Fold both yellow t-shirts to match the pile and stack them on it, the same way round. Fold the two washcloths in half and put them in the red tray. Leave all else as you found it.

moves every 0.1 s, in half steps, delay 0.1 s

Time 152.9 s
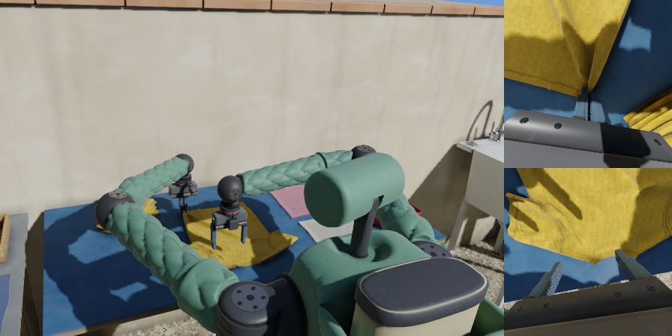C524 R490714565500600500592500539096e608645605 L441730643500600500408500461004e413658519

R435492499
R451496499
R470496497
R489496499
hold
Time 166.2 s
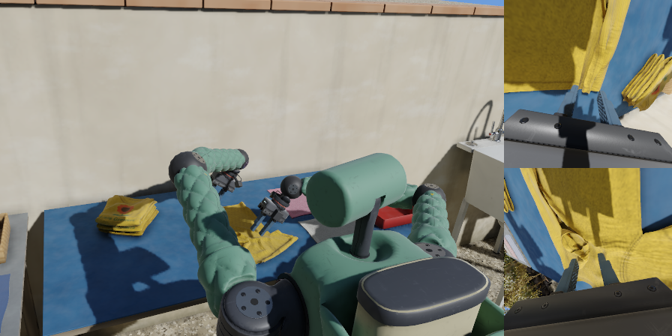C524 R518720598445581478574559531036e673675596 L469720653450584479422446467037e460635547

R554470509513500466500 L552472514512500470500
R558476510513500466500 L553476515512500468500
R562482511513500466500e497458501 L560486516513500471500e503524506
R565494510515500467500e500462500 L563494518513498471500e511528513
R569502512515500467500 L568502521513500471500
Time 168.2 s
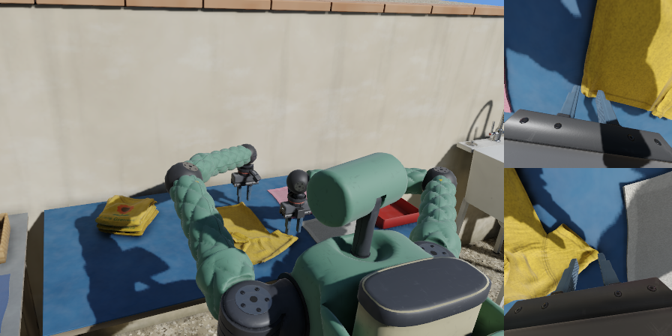C524 R552726606500600500592500539036e677659595 L504726664500600499408499461032e457646548

R498514499 L502510496
R500508496 L500506496
R499504497 L499502497
R499506497 L499506497
R498506499 L499506497
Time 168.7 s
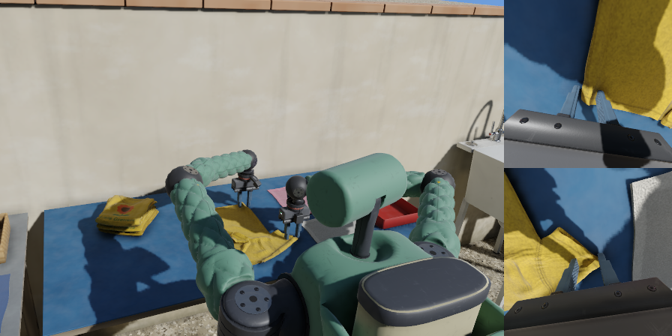C524 R552731606500600500592500539036e677661595 L504731664500600499408499461032e457649548

R498504499 L499504497
R499500497
L499500497
hold
hold
hold
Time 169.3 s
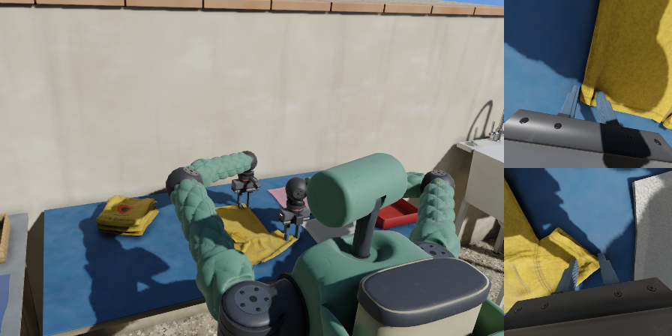C524 R552732606500600500592500539036e677662595 L504732664500600499408499461032e457650548

R492500494500500500490 L492502494503500499469
R482502491500500500490 L487502491
R481502490500500500490 L482502491500500500500
R486502492500500500490 L489502492
R494502494500500500490
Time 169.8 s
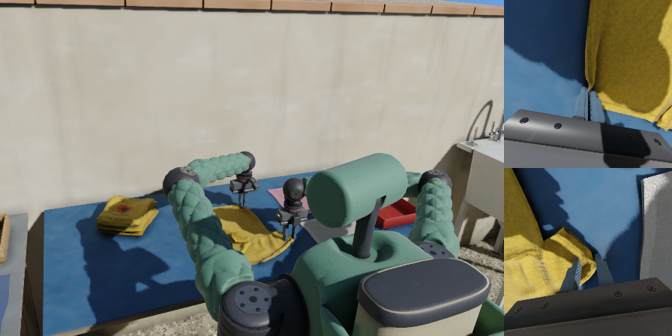C524 R549732605500600500592500539026e674662596 L502732663500600500408500461003e455650548

R497502496500500500490 L496502495
R499502497500500500492
R499502497500500500494
hold
hold
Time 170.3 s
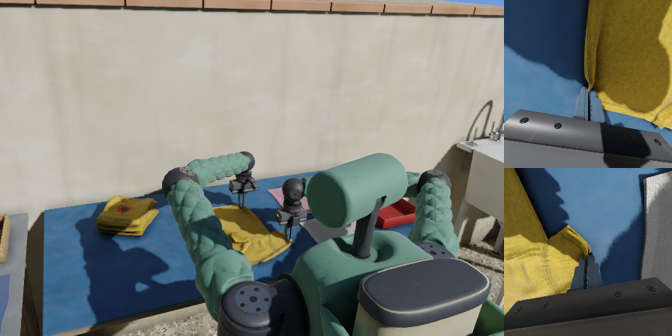C524 R549732605500600500592500539003e674662596 L502732663500600500408500461003e454650547

R499502497
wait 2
R497494496 L497500496
R497484496 L497496496
R494468494500500500495 L496488495e516508508
R489452492 L494480494e514504508
R481442490501500498500 L492474494501500498500e509504505
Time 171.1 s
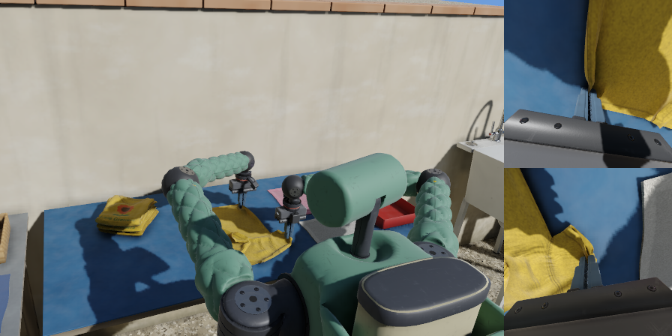C524 R548728605500600500592500539003e673661596 L501731663500600500408499461003e454649547

R475442487502500496500 L490474493502500496500e502508501
R470448484501500494500 L488478493504500493500e496510500
R465454481503500490500 L489482492505500491500e488514496
R460462481506500489500 L486482492503500490500
R458464480506500489500e432476518 L486484492504500488500
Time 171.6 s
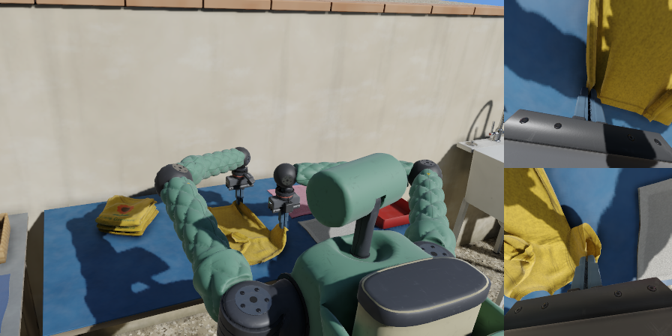C524 R541716601505600502592495539002e665654599 L499726661504600502408505461003e449646544

R458470477505500487500e427474518 L484486492505500487500
R456472476507500483500e418474518 L485488490508500484500
R453476477509500482500e415476516 L485488490508500481500
R453478477509500482500e409480513 L482490491508500481500
R451484476508500481500e406482511 L481490492508500481500
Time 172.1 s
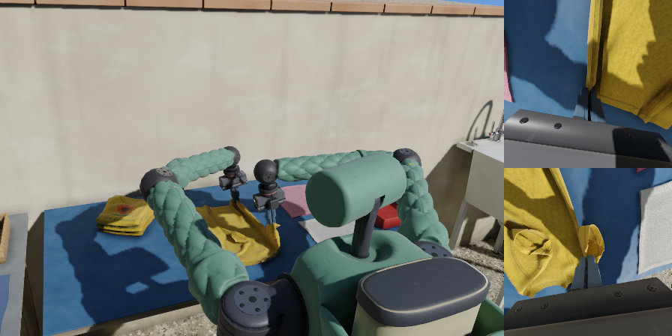C524 R529709596518598508590480538002e647646603 L495724660518598507410519462003e440648539

R451492476508500481500e403482507 L484492492509500480500
R451496476508500481500e398466500 L485496490509500480500
R450498475508500481500e397448493 L483498489508500481500
R451500474508500481500e392438486 L483496489510500481500
R452502475509500482500e395442480 L482496491510498481500
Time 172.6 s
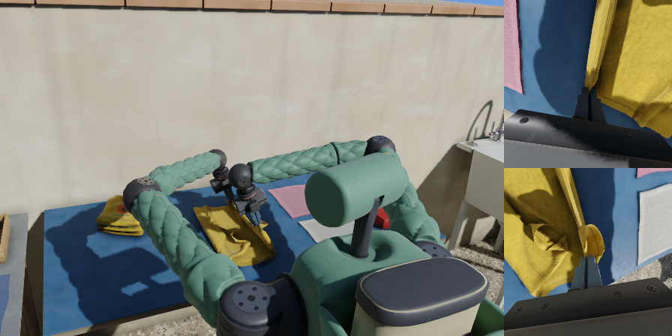C524 R516708591535593514585463536002e622635604 L491723658534593514414537464003e429653533

R453506477510500481500e389446475 L484500492509500480500
R455510478509500480500e386456471 L486500492509500480500
R458518480509500480500e392474472 L486504492509500480500
R463526480509500480500e393486470 L488506493509500480500
R468534483509500482500e397490468 L491510495509500480500
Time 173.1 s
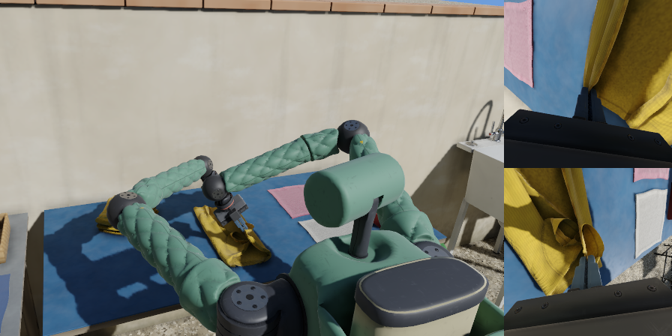C524 R505712585551584521577445532002e595620597 L486724656550584521423554467003e419661525

R472538485508498484500e408506473 L494510494508500481500
R479542489505498487500e428528486 L497512494506500485500
R486544492503500490500e444540495 L497512496506500489500
R494536494504500493500 L501512498504500493500
R499522497 L503506499
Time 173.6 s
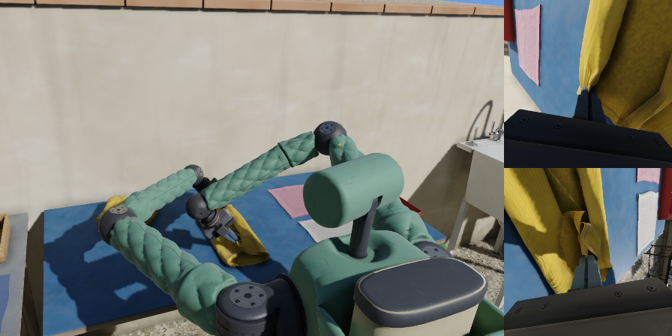C524 R498723583561575525569434530002e575620591 L484728655561575526431566471003e414671521

R501506498
R504500497
hold
hold
hold
hold
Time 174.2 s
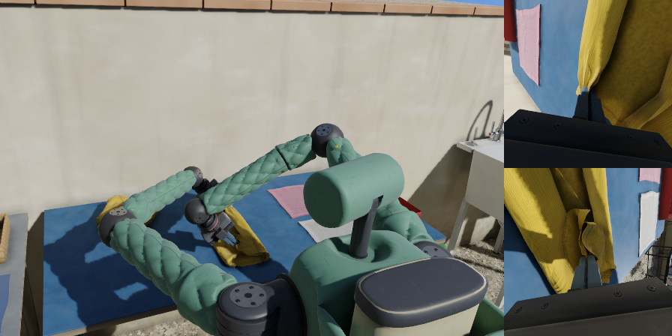C524 R498725582561574526569433529002e573622591 L484729655561575526431567471003e414673520

hold
R504498500 L507496499
hold
R504498500 L504496500
hold
R503496499
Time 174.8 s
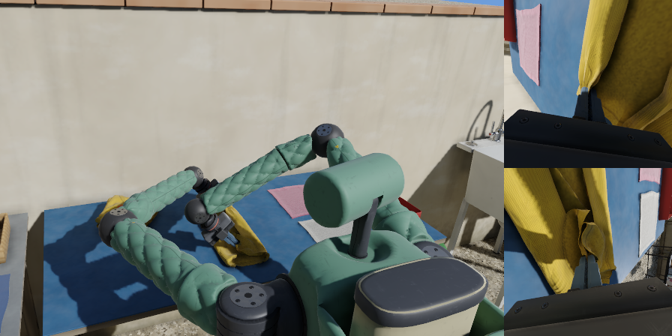C524 R498725583561575526569433529002e573622591 L484729656561575526431567471003e414673520

hold
R501498498 L501498498
R497500496 L497498496
R493504496 L492500494
R491504495 L490502493
R492504494 L490502493
hold
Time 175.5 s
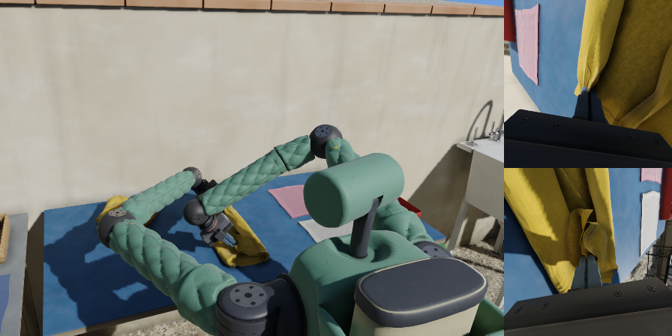C524 R497726582561574526568433529002e572623590 L483729655561575526431567471003e413674519

hold
hold
hold
R499494497500500500532 L500494500500500500531
R499492497 L498490499
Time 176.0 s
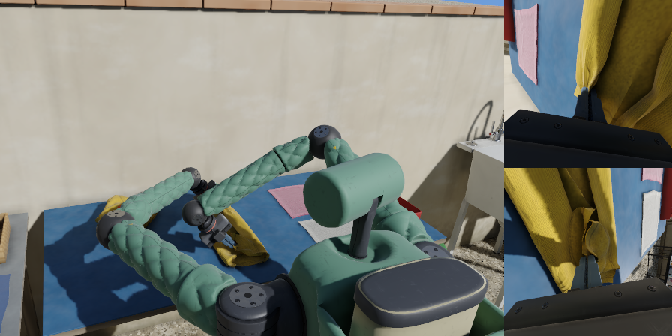C524 R496726582561575526569433529002e571624590 L482730654561575526431567471003e413674519

R499490497 L499488497
R499490497 L498490495
R491488495498500504500 L492496494499500502500
R486482492496500507500 L484486492498500504500
R476472485493500517500 L471472487496500507500
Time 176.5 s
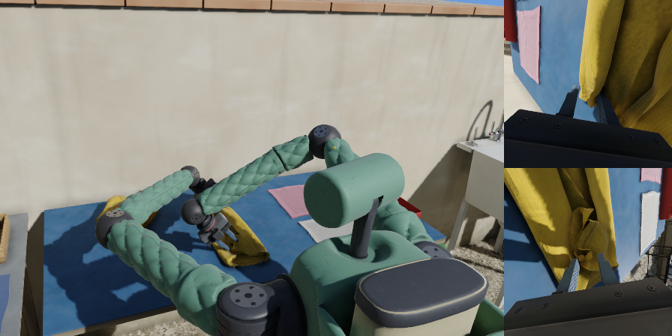C524 R495725581561575526569434530034e571623590 L481727654561575526431567471034e412673518

R472464480490500524500 L461460479496502512500e496472498
R480460487487494525500 L458458477499506515500e496468495
R491462495485486524500 L458462480500514516500e503474504
R501468503485480519500 L466470482502520517500
R504468509485476519500e550502517 L467472485503522520500
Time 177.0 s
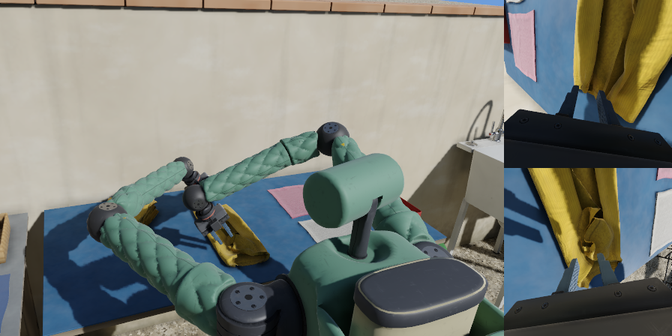C524 R489717578545587520578451539034e579621592 L471720650555581522424559474034e409664515

R505470512485474519500 L466472484505522521500
R507470513486476518500 L468474483503522520500
R511472517484476517500 L471476482503522520500
R516474525484476517500 L474478486503522520500
R523476533483476518500 L475480487503522520500
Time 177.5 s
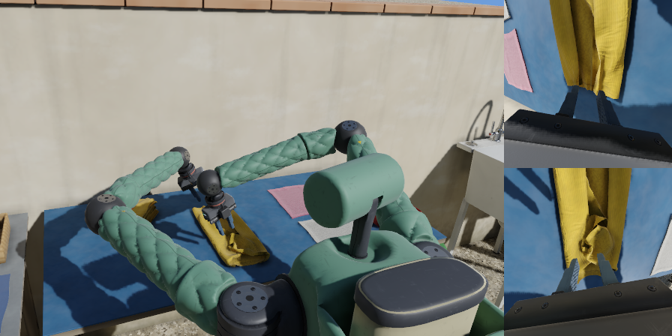C524 R490710582526595516573469561034e595621597 L462713646544589515411545492034e408657514

R530480537483476518500 L477482488505524521500
R538482543486476518500 L483484489506524519500e513486514
R544486549486476518500 L488486489504522518500
R547488548487480516500e584536513 L493490492502518517500
R547494543488482514500e572536509 L497494494503516515500
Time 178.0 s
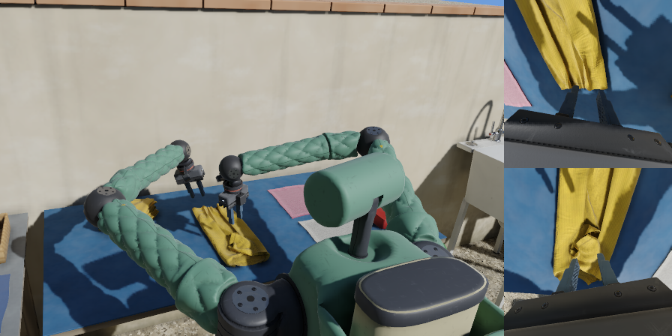C524 R498705592508599506561490579034e618627602 L456710643531594511405530512034e408651513

R537494533493486510500 L499496497503512511500
R524496519495492504500 L501496498501508507500
R511496508 L499496497
R505496503499500502500
hold
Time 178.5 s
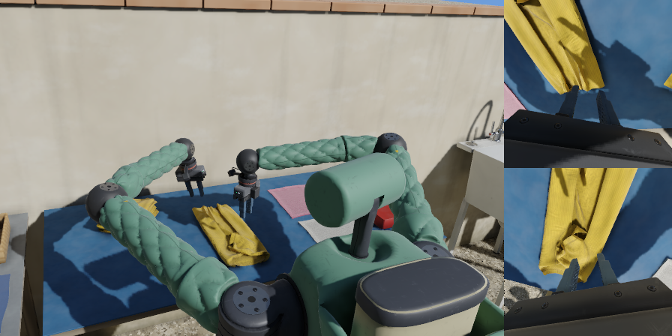C524 R506704600500600500553500585034e631632602 L455709643524597510405521522034e409649514

R501498498500500500500
R500498500500500500507 L503496499500500500507
R498498508500496500500 L501498498502504501500
R497498519499488502500 L501498498501510503500
R492500536501478503500 L500498500502518505500
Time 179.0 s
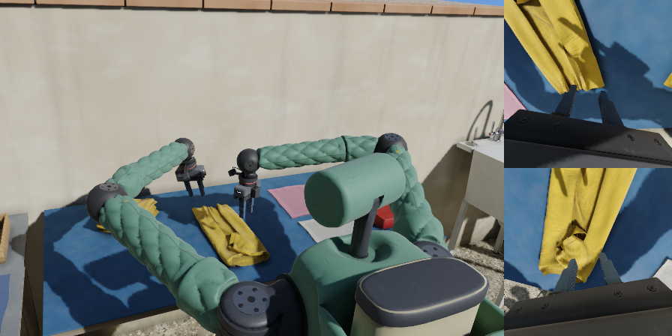C524 R506704601500600500552500585041e632632602 L455709643524597510405521523041e409649514

R489500555500470504500 L501498503503526506500
R485502567500466504500e480528508 L499500502504530509500
R481504569501464507500e480530508 L498502499504532509500
R479508568501462507500e473532508 L498502499502532508500
R479510568501462507500 L499504502502532508500
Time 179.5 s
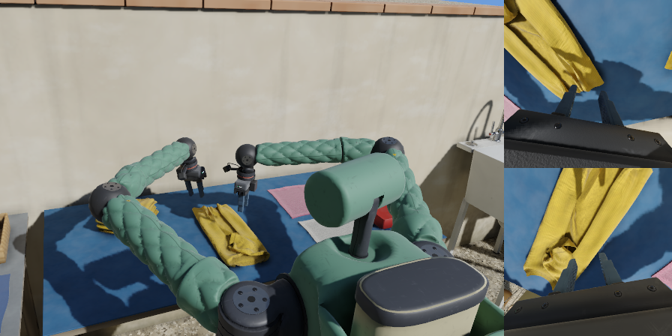C524 R502705615496600499528502596041e630637604 L455710643520598508412514544041e411649516

R477512569502464505500 L500506504504532509500e524506527
R475514568502464505500 L498506504504530509500
R473514567501464507500 L499506502502530508500
R471514571499464506500e447538506 L499508502503532506500
R468522573497468505500e432538504 L500512504501534503500
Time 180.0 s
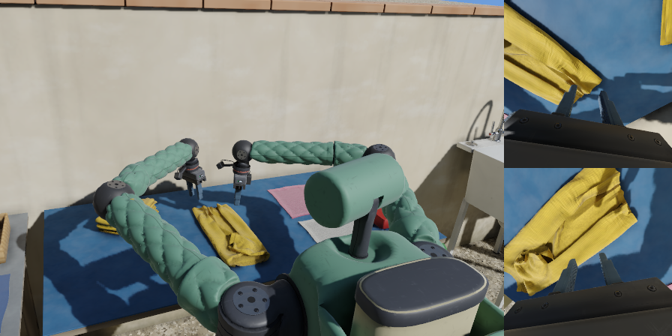C524 R496709634492600496494503600041e624645605 L454712644514599505427507568041e413649518

R462524575496472503500 L500516504498534499500
R460536574495476502500 L502526505497534496500
R463542569495476502500 L503534506499532497500
R475554548496478503500 L504544505498528499500
R486560526498482504500e441550496 L504552500498524499500e529540531
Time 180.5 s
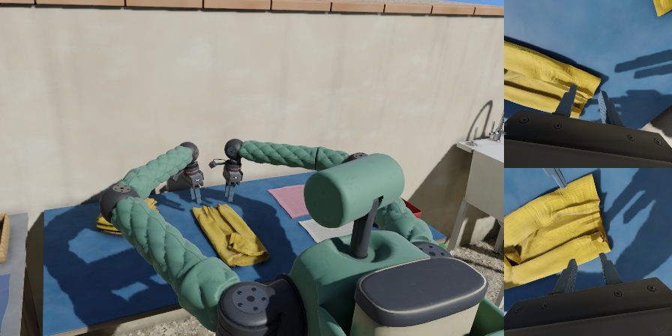C524 R486718654491599489469508595041e607654606 L454719646516599500451508587041e416655522

R495552509499490502500 L503546499498514499500
R500532500 L501532498
R502518496 L502520496
R501508498 L501508498
R501506498 L501504498
